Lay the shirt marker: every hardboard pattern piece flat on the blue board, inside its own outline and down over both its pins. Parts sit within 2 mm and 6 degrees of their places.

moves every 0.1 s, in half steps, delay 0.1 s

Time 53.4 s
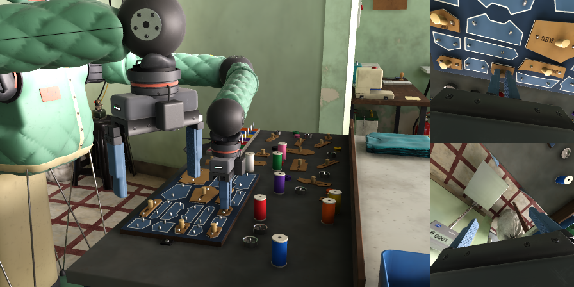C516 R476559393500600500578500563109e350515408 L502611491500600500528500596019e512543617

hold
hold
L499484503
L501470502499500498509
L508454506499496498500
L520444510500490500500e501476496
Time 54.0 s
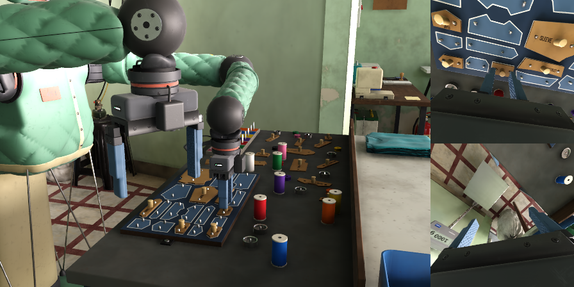C516 R477559393500600500578500563109e350515408 L502607490500600500528500596030e512541617

L546444518500478500500
L571454525500466500500
L595472532500456500500
L611486537500448500500e503502516
L619496541500444500500e503508516
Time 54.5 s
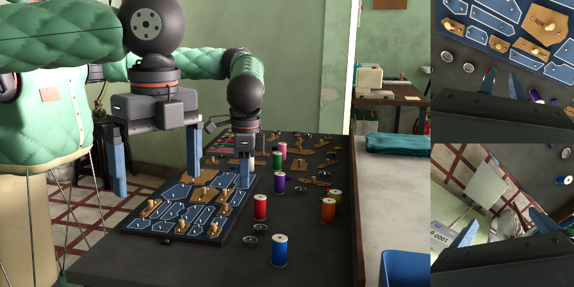C516 R477559393500600500578500563109e351516408 L519597496500600500501500600030e513536624

L621496542500442500500e501510510
L621496542499444498500e501510502
Re520506504 L621500542499444498500e498512494
L614496538499446498500e498508482
L604500535499450498500e496512476
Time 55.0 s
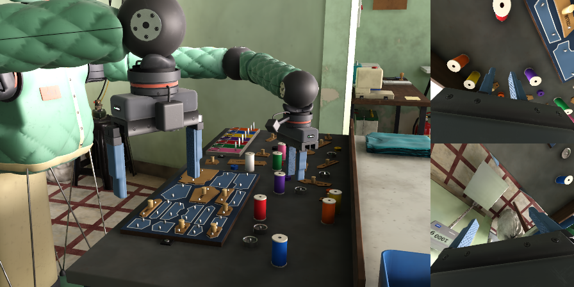C516 R476559393500600500578500563109e350515408 L549597505500600500455500589030e514536628

L588504530499458498500e496516474
Re522512501 L560514522499470498500e494520470
L534514514499482498500
L515512508500492500500
L506504504500498500500
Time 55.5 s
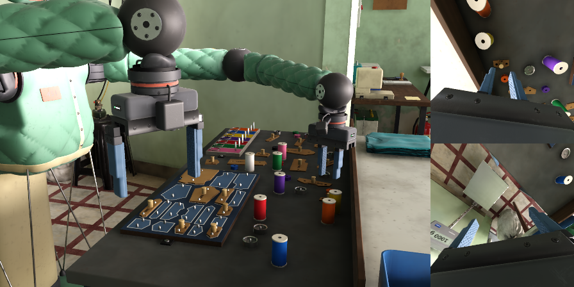C516 R477560393500600500578500563109e350515408 L569600512500600500427500569030e514538627

hold
hold
hold
L499506503
L497518503
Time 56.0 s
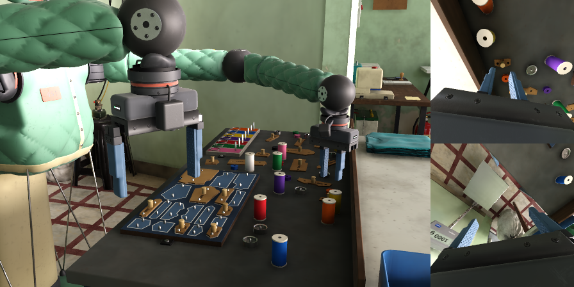C516 R477559393500600500578500563109e350515408 L570601512500600500427500569030e514538627

L497534503
L499542503
L499542503
L499534503
L497524503
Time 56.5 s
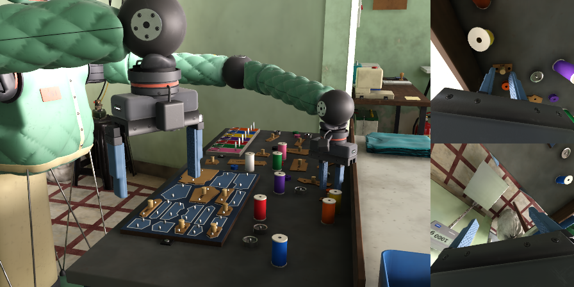C516 R477559393500600500578500563109e350515408 L570611512500600500427500569030e514543627

L499510503500500500470e492510477
hold
hold
hold
hold
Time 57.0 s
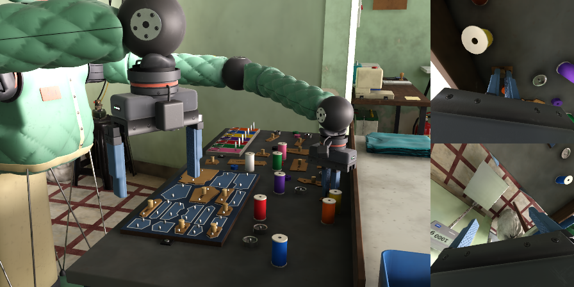C516 R476559393500600500578500563109e350515408 L570614512500600500427500569011e514544626

hold
L499494503
L499484503
L498468501
L496446501
L491428499499504498500
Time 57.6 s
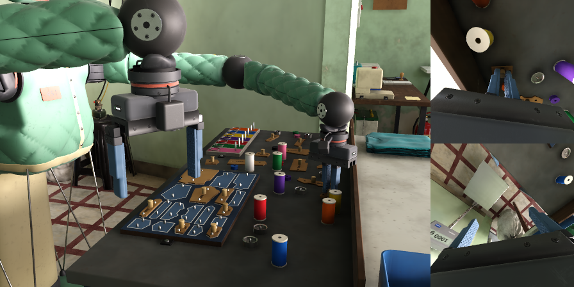C516 R477559393500600500578500563109e350515408 L570610512500600500427500569011e514543626

L476424491500510500500
Re522502503 L456432481500518500500e495474472
L429452465500530500500e492480471
L410470452500542500500e491492461
L393486443501550502500e490502451
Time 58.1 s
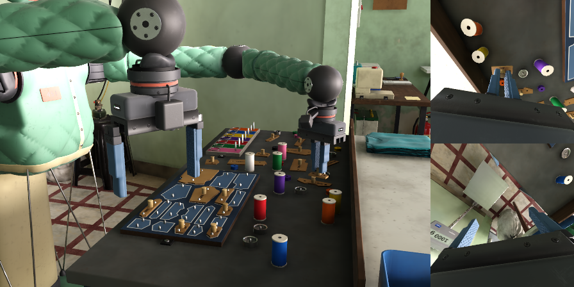C516 R476559393500600500578500563109e350515408 L556594504501600500444500583011e514534625

L385494439501552502500
L378498437498554501500
L381498440498554501500
L381496439500556500500e482508432
L382498438500554500500e479502429
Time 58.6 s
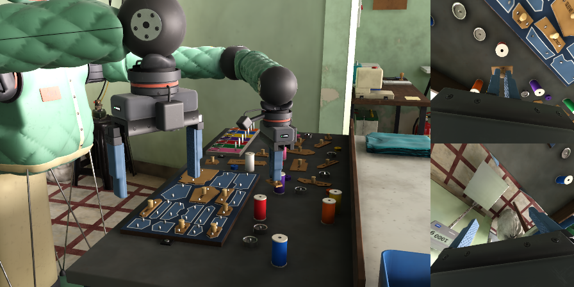C516 R477559393500600500578500563109e350515408 L528593489500600500485500599011e512534617

R499496503 L382498438501552502500
L383504440501552502500
L387512440500552500500
L391526445498550501500e470524422
L410536456498540501500
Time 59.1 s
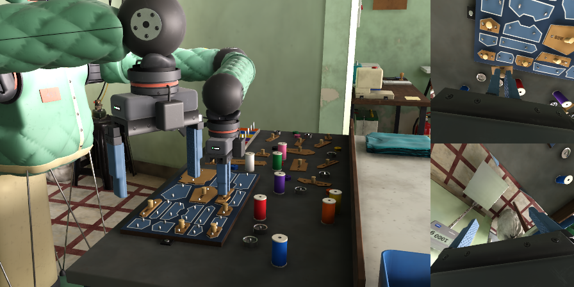C516 R477559393500600500578500563109e350515408 L498596472500600501533499594011e507535601

L432538466498530501500
L460532482500518500500
L480520492500510500500
L494508500
hold
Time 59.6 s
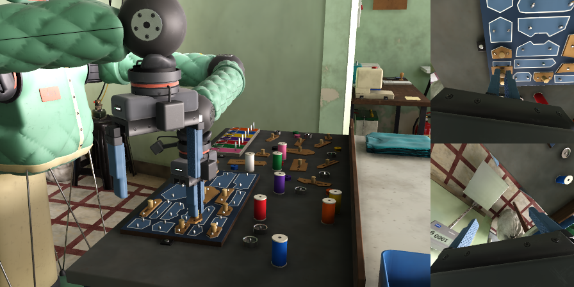C516 R477559393500600500578500563109e351515408 L485604466500600500552500586011e502540592

hold
hold
L498502501
L498510501
L499516503
L501518504
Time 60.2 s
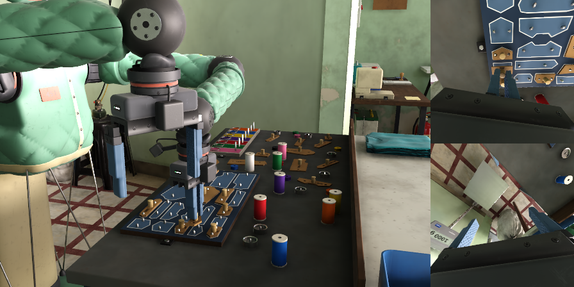C516 R476559393500600500578500563109e350515408 L485606465500600500552500586011e502541591

L501516504
L499514503
L497510503
L499506503500500500510
hold
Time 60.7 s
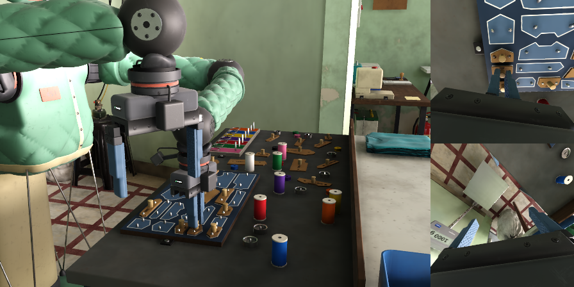C516 R477559393500600500578500563109e351515408 L485610466500600500552500586011e502544591

L499498503
hold
L499496503
L499484503e494496487
L500470506500500500509e496488493
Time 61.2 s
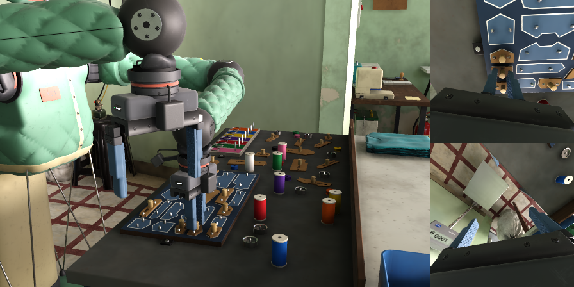C516 R477559393500600500578500563109e351515408 L485611466500600500552500586021e502543591

Re515508501 L500452519e505482503
L499444536e513482519
L502448563e521488544
L508450588e528484566
Re518500503 L506474612e533494588
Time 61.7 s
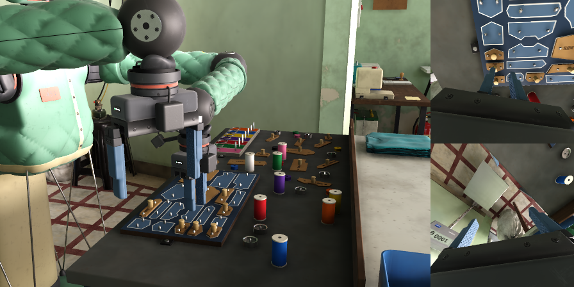C516 R477559393500600500578500563109e351515408 L486600473500600500552500586030e505537598

L505490623e533504601
Re520512502 L506498633e532508609
L508496632e525506614
L506500633e520506616
L508496632e514500620
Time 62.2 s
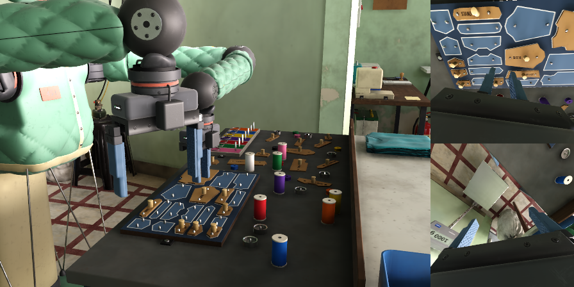C516 R476560393500600500578500563109e350515408 L488597507500600500552500586030e515535635

L506498633
L506498631
L506498633501498502500
L509498634e489504626
L509498634
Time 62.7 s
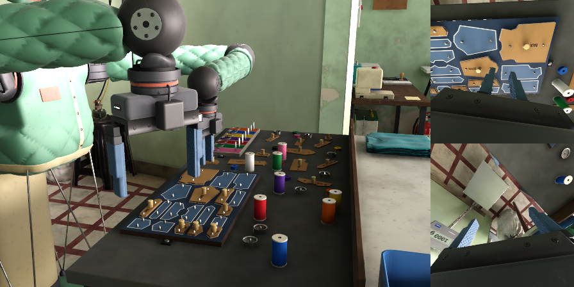C516 R477559393500600500578500563109e351515408 L489597538500600499551500586030e516536662

L506498633502500499500
L506500633
L507498628e462506626
L508498626e455500625
L507500616e452500611
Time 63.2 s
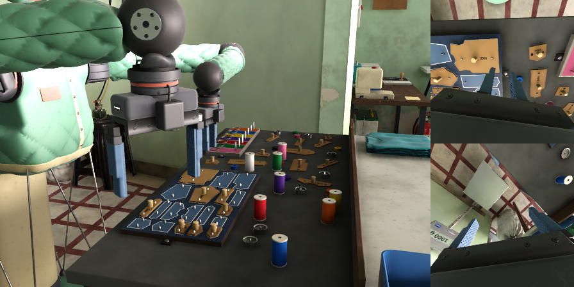C516 R477559393500600500578500563109e351515408 L492597576500600500551500586030e505535705

L504508596
L502514571
L503514541500498500500
L501512521
L499506509
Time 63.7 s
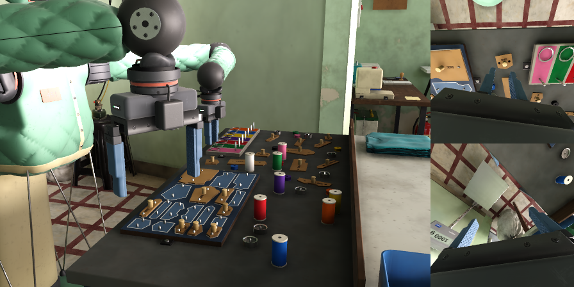C516 R476559393500600500578500563109e351516408 L493600594500600500551500586030e497537720

hold
hold
L499498503
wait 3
L500500500
hold
hold
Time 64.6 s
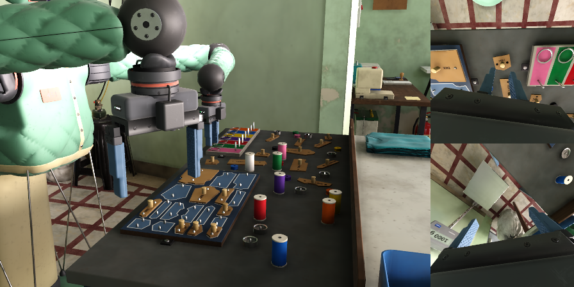C516 R477559393500600500578500563109e351516408 L493601595500600500550500586030e497538721

hold
L499508503
L497518505
L499532504
L499542503
L499544503
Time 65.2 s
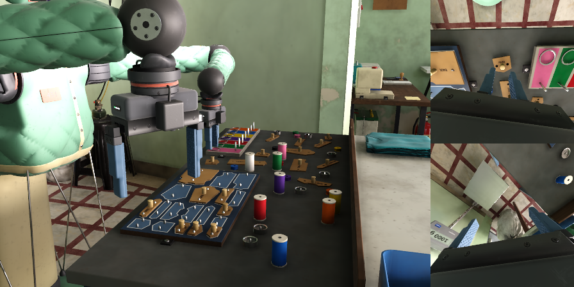C516 R477559393500600500578500563109e351516408 L493606595500600500550500586030e497541721

L499538503
L499524503
L499512503500500500470
hold
hold
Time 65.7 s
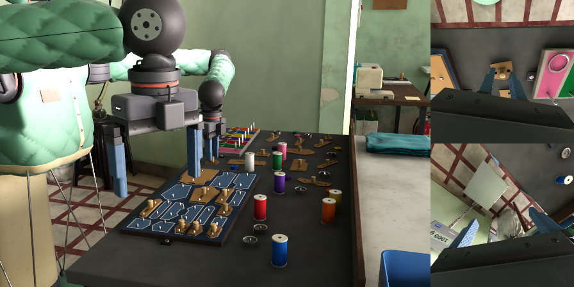C516 R477559393500600500578500563109e351516408 L493614596500600500550500586026e497544721

hold
L499496503
L499484503
L498468501
L497446499e506474492
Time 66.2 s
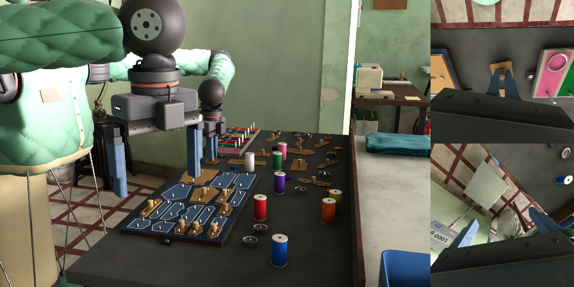C516 R477559393500600500578500563109e351516408 L493611595500600500550500586011e497543721

L496430495
L491426478500502500500
L483434455
L475450424500504500500
L467472399500504500500e555488380
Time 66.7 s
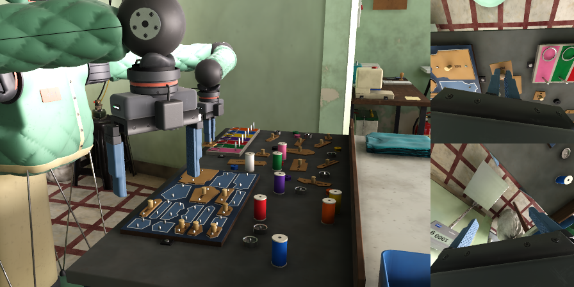C516 R476559393500600500578500563109e351516408 L490595588500600500551500586011e500536716

L461488382500504500500e557492361
L457494377500504500500e550494353
L455498376498506501500e541500351
L457498375498506501500e532504350
L457498375498506501500e522504351
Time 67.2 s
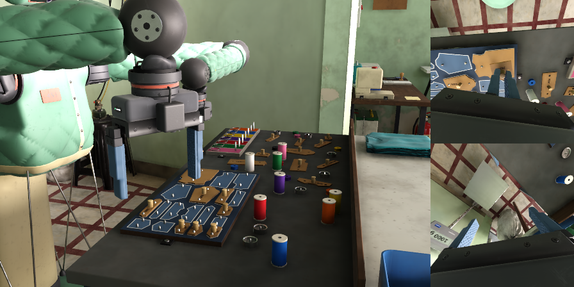C516 R477559393500600500578500563109e351516408 L480593556500600501555499583011e513533681

L457498377497504499500e514506352
L457498375497504499500e505510351
L455494372497506499500e497500351
L456502375498506501500
L458496373498506501500
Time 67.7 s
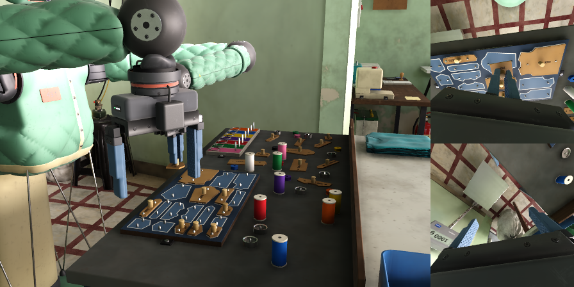C516 R476560393500600500578500563109e351517408 L468594519500600501559500580011e515532635

L458496373
L456504375499504498500e469510361
Re515500501 L458516379499506498500e460514368
L460526387497506499500e457520377
L467542406498504501500
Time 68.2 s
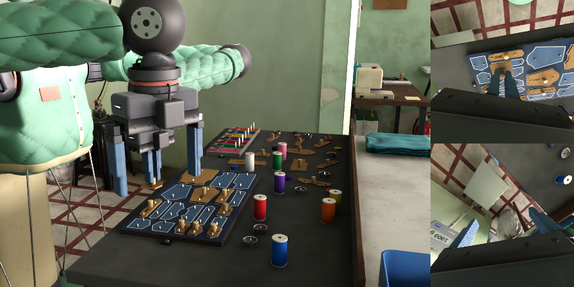C516 R476560393500600500578500563109e351516408 L456597486500600501563499578011e507534601

L476538428
L487532462
L495522485497502499500
L499510496
hold
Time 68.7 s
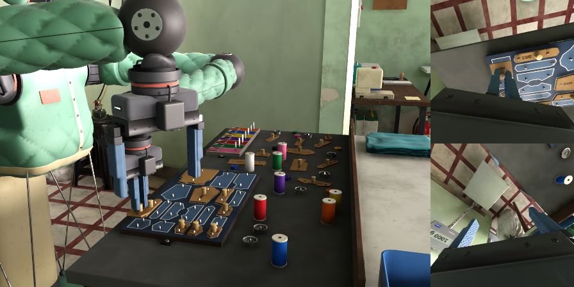C516 R477559393500600500578500563109e351516409 L453604475500600500564500577011e502539591

L499498503
hold
hold
L497502505505498503500
L497508505508498504500
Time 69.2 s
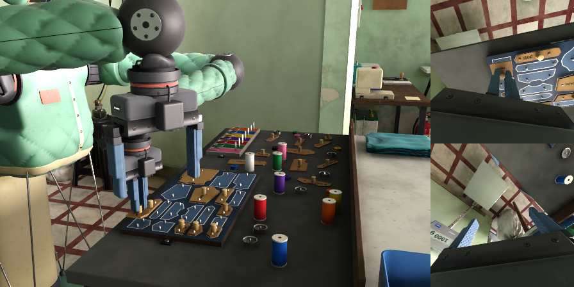C516 R476559393500600500578500563109e351516408 L453604475500600500564500577011e502539591

L497514505505498503500
L499518504
L499516504
L499512503
L501508502
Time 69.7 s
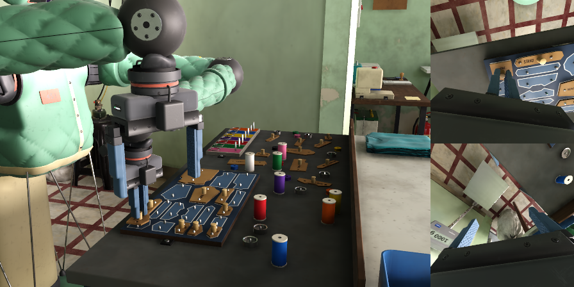C516 R477559393500600500578500563109e351516408 L453609475498600504563498577011e502542590

L499506503500500500510
hold
hold
hold
L499494503
L501484502e496496493
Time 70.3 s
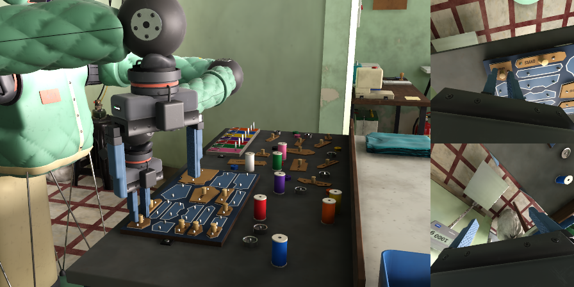C516 R477559393500600500578500563109e351516408 L453610475498600504563498577021e502543590

Re515502501 L503470503500502500509e498488494
L514452510496506499500e505480509
L528448520493510498500
L555444532495518497500
L575460549497528499500
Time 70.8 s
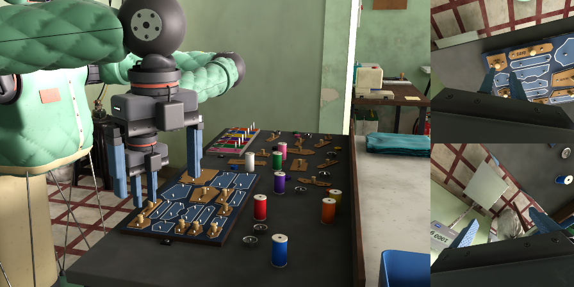C516 R477559393500600500578500563109e351516408 L457601478499600501568500574030e503538594

L594478560497534499500
L607490568500538500500e528502579
L612498570500542500500e525502580
Re515504501 L612496570500542500500e521506577
L609498569500542500500e518510574
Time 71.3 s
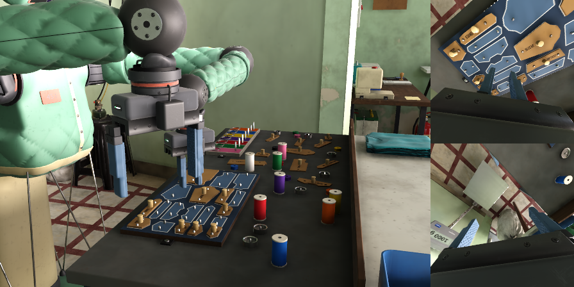C516 R476560393500600500578500563109e351517409 L487598495500600500590501544030e512536619

L612492570499542498500
L611502573501542497500
L612496570502540499500
L614496572500542500500e507510559
L612498570500542500500e504504551
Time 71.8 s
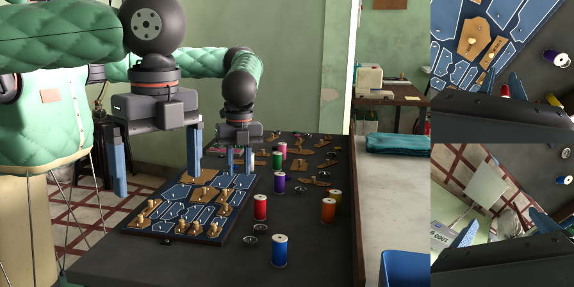C516 R477559393500600500578500563109e351516408 L514597512500600500599500511030e515536637

L610496571499540498500e503508547
L612496570499540498500e502512544
L612496570500542500500e500508538
L609500569500542500500e499510530
L606498566499540498500e499510523
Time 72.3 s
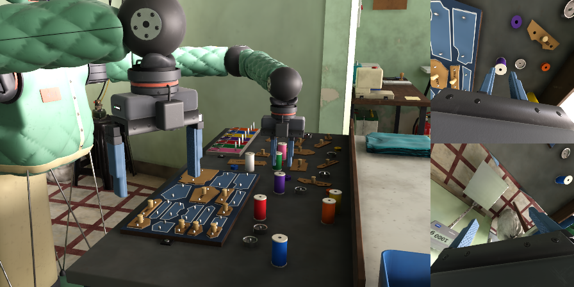C516 R476560393500600500578500563109e350516408 L544598530499600500597501474030e516536653

L599496562499536498500e501508510
L582506555502530499500e499514504
L558512540499522498500e502516493
L535516524499514498500
L516510511
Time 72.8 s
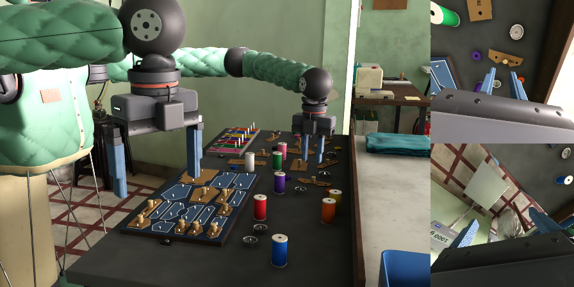C516 R477559393500600500578500563109e350517408 L566600543500600500585500448030e516538661

L504504505500502500500
hold
hold
hold
hold
L499508503
